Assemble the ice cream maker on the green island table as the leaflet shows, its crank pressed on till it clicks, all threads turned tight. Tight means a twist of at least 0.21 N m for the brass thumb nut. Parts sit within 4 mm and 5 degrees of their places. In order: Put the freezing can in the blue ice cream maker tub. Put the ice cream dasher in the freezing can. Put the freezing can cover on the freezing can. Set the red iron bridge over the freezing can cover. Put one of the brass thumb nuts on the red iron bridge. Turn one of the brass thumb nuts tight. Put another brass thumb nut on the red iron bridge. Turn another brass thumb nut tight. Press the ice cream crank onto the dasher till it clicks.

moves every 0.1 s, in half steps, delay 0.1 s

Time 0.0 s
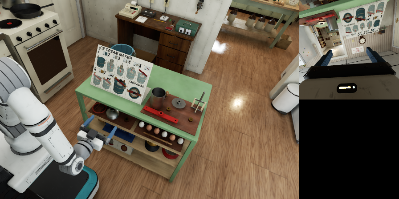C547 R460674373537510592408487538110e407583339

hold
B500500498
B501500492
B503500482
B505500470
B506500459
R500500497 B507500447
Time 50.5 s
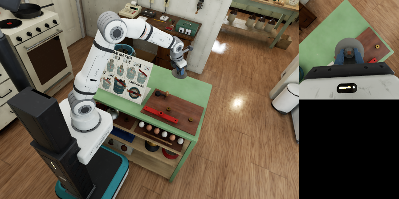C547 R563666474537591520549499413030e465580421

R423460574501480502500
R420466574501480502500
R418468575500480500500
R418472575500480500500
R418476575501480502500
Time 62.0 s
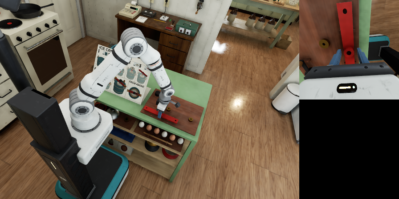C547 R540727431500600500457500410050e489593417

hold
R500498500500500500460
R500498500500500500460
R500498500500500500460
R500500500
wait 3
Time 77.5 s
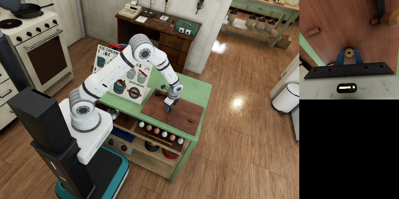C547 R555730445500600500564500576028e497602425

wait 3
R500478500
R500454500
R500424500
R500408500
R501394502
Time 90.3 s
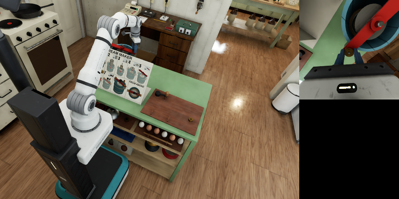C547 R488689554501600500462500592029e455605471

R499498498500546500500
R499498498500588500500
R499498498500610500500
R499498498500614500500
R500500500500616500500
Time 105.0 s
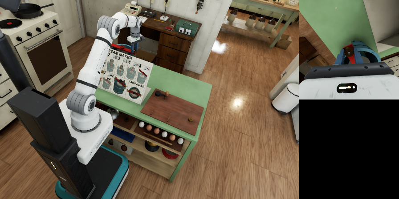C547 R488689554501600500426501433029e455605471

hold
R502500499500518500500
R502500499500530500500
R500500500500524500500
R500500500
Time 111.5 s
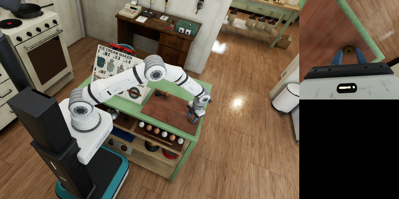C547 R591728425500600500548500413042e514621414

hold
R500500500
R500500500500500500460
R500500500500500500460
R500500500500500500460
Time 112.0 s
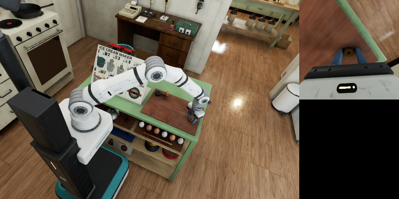C547 R591730425500600500548500413035e514621414

R500498500500500500465
hold
hold
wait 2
R500476500
R500450500
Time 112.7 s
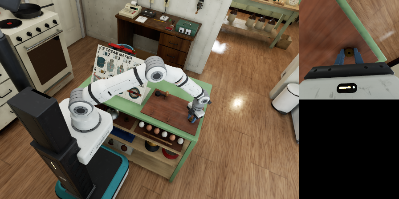C547 R591730425500600500548500413029e514621414

R500420500
R500402500
R500390500
R500386500
R500384503500498500500
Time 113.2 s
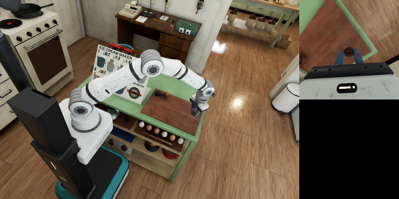C547 R591706425501600500548499412029e507609412

R496384505500496500500
R489386513502490499500
R480390520502484499500
R468396534503476498500
R458404544505470496500
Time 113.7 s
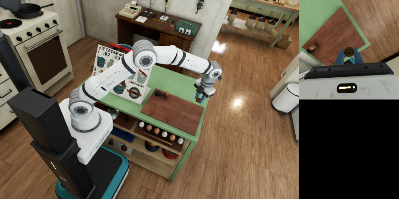C547 R588677428502600501556500417029e497598413

R444418556505460496500
R436434564505452494500
R428450575504448492500
R424464578503444490500
R422478580505442489500
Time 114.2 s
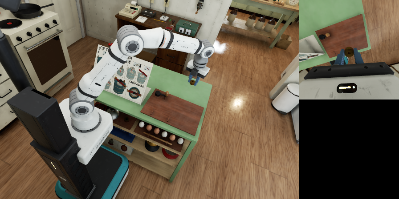C547 R574660443506600505581499442029e483588415

R420486581505442489500
R420490581503442488500
R419494582502440489500
R419498582500440490500
R419498582499442488500
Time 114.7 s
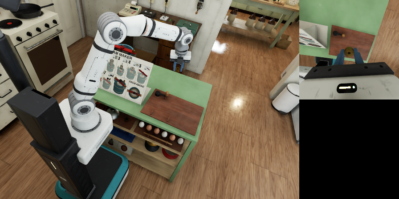C547 R553656464512599512599489491029e466579418

R419500582498442487500
R416502581498442487500
R417504580496442488500
R417506580495442489500
R417506580495442489500
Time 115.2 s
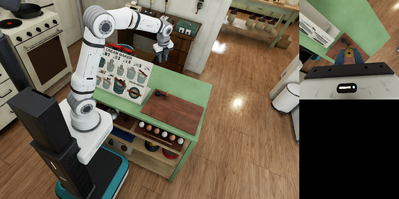C547 R530657488516597516585478548029e452576422

R417508580493442490500
R419508579493442490500
R419512579491442492500
R419514579491442492500
R416514579491442492500
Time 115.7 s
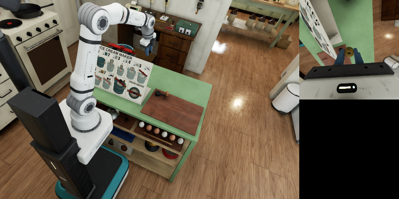C547 R509660509516597517547478586029e448577429

R416516579491442494500
R418518577491442494500
R418520577489442495500
R418520577489444495500
R418522577488444497500
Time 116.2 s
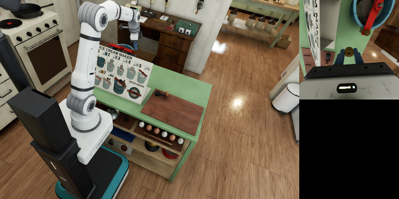C547 R488664530513598514496486599029e445581442

R417524576489442498500
R417526576490442500500
R418526575490442500500
R420528576488442501500
R418528577490442503500
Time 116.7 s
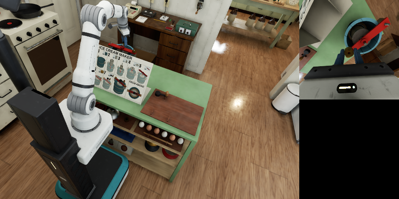C547 R466671551509599509446497584029e440592460

R417528576491444504500
R419526572491444504500
R425526570492446503500
R433524564494452505500
R450516547496464505500
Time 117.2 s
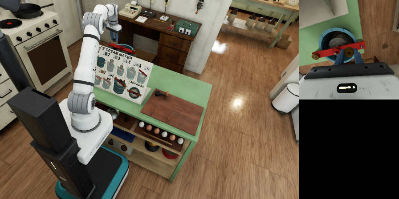C547 R448677568504600503414501551029e435606476

R468510528498476504500
R484502512
hold
hold
R502500499
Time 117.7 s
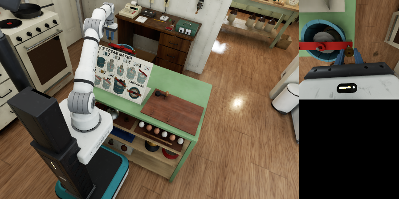C547 R440680576501600501406500534029e433615483

hold
hold
hold
R502510499
R502522499
R503524500
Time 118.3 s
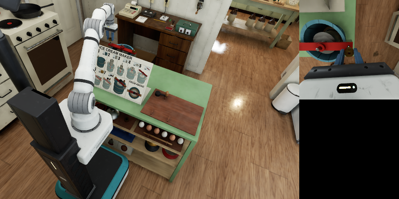C547 R440682576501600501406500534029e433616483

R502518499
R502516499
R500516500
R500520500
R502516499
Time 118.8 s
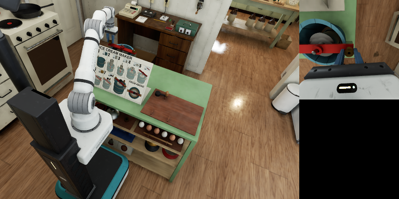C547 R440687576500600501406500534029e433616484

R502508499
R503504500500500497500
hold
hold
R503502500500542500500
R503502500500586500500
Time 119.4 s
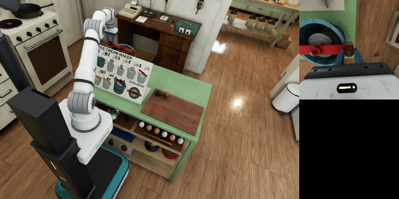C547 R440688576501600501406500534029e433617484

R502502499500608500500
R502502499500610500500
R503502498500610500500
R503502498500612500500
R503502498500612500500
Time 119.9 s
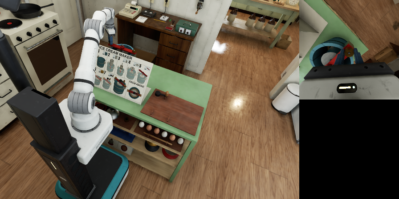C547 R440688576501600501466499594029e433616484

R503502498500610500500
R503502498500610500500
R503502498501610502500
R503502498501610502500
R503502498500610500500
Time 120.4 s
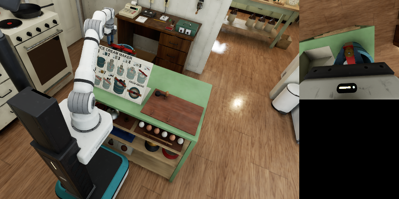C547 R440688576501600501568499574029e433616484

R502502496500612500500
R502502496500612500500
R500502497498610501500
R500502497498610501500
R500502497498610501500
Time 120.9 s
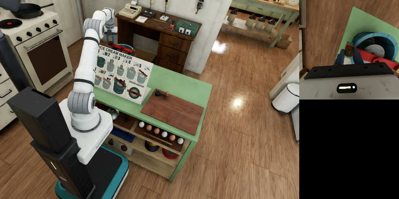C547 R440688576501600502599499484029e433616484

R500502497500610503500
R500502497501610502500
R500502497501612502500
R500502497500612503500
R500502497500610503500
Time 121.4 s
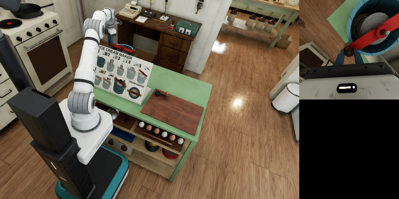C547 R440688576501600502550501413029e433616484

R502502499501610502500
R502502499500610500500
R502502499500610500500
R502502499501610502500
R502502499501610502500
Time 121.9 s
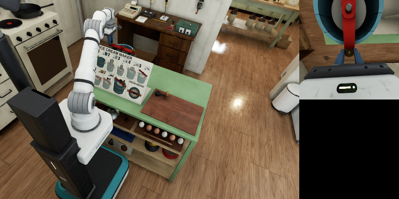C547 R440688576501600501447502415029e433616484

R502502499500608500500
R502502499500590500500
R502502499500566500510
R502502499500540500509
R502502499500522500500
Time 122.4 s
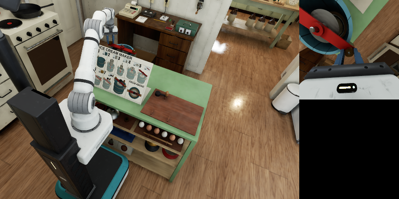C547 R440688576501600502404501473029e433616484

hold
hold
hold
hold
hold
R500498500500456500500
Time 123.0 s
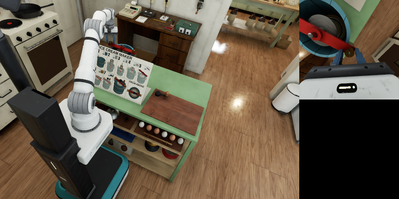C547 R440689576501600502402501482038e433616484

R500498500499412498500
R500500500499392498500
R498500501500390500500
R498498501500390500500
R499498498500390500500
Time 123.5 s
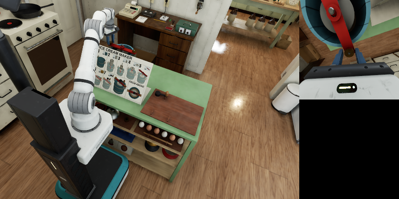C547 R440689576501600501453502412038e433617484

R499500498500390500500
R500500500500390500500
R500498500500390500500
R499498498499390498500
R499498498499390498500
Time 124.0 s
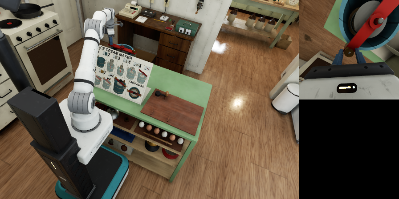C547 R440689576500600501539501408038e433616484

R500500500500390500500
R500500500500392500500
R502500499500392500500
R499498498500390500500
R500500500499390498500
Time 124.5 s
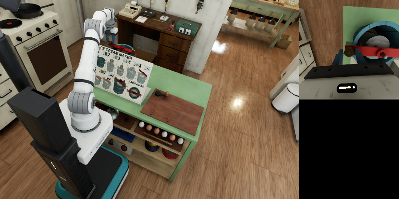C547 R440688576500600501600500492038e433616484

R500500500500390497500
R500500500500390500500
R500498500500390500500
R500500500500390500500
R499500498499390498500
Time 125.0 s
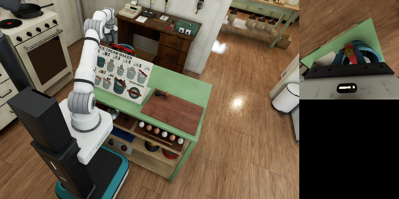C547 R440688576501600501568499573038e433617484

R499498498499390498500
R500500500500390500500
R500500500500392500500
R502500499500392500500
R500498500500396500462
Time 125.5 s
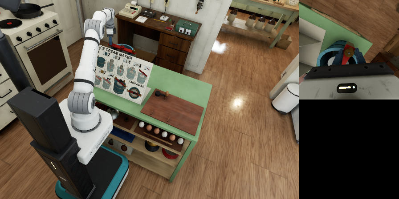C547 R440689576501600501477500597038e433617484

R500500500500426500500
R500500500502460499500
hold
R499498498500496500500
hold
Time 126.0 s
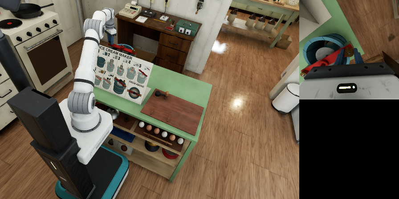C547 R440689576501600501436500576029e433616484

R499498498500508500500
R499498498500546500500
R499498498500588500500
R499498498501612502500
R499498498501616502500
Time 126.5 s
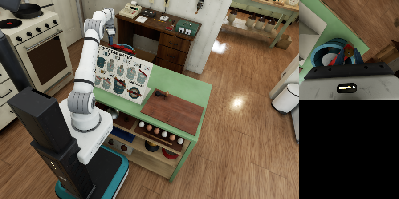C547 R440689576501600501482499598029e433617484

R499498498501616502500
R499498498501616502500
R499498498501616502500
R499498498501614502500
R499498498500614500500
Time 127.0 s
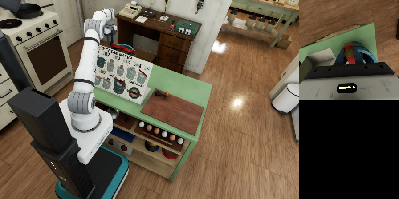C547 R440689576501600501576499565029e433617484

R499498498500616500500
R499498498501616502500
R499498498501616502500
R499498498501616502500
R500498500500614500500
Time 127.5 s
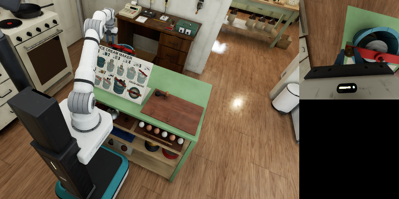C547 R440689576501600501594499467029e433616484

R500498500501614502500
R500498500501616502500
R500498500501616502500
R500498500501616502500
R500498500501616502500
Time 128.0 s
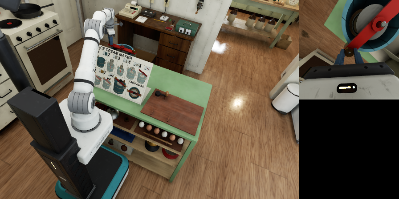C547 R440689576501600501529501404029e433617484

R500498500501614502500
R500498500501614502500
R500498500503616500500
R500498500503616500500
R500498500502612499500
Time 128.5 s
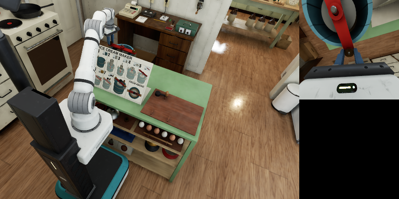C547 R440689576501600501432501427029e433617484

R500498500500590500500
R499498498500566500510
R499498498500540500509
R499498498500520500500
hold
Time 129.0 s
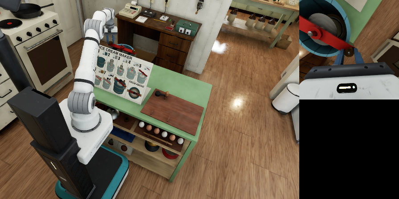C547 R440689576501600501402501482039e433617484

hold
hold
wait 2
R500500500500456500500
R500500500500412500500
R500500500500392500500
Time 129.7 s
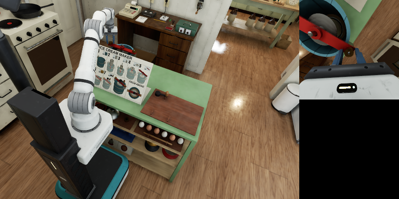C547 R440689576501600501404501471038e433617484

R502500499500392500500
R502498499500390500500
R500498500500390500500
R500498500500390500500
R500500500500390500500
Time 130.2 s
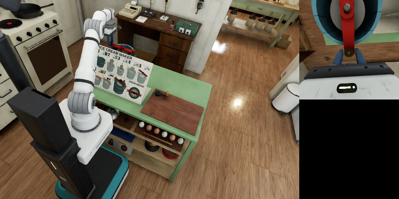C547 R440689576501600501471501404038e433616484

R500500500500390500500
R500500500500390500500
R499500498500390500500
R499500498500390500500
R500498500500390497500
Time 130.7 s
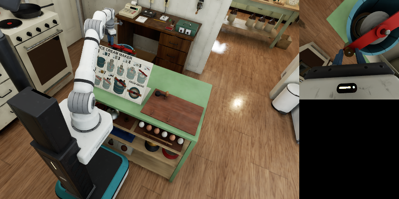C547 R440689576500600501572501430038e433616484

R500498500500390497500
R500498500500392500500
R500500500500392500500
R500500500500390500500
R499500498499390498500
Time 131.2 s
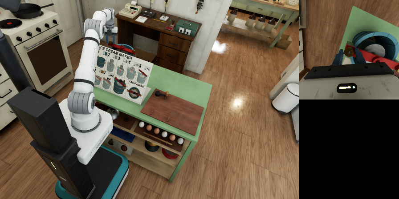C547 R440689576501600501598499522038e433616484

R500500500499390498500
R500500500500390500500
R500500500500390500500
R500498497500390500500
R499498498499390498500
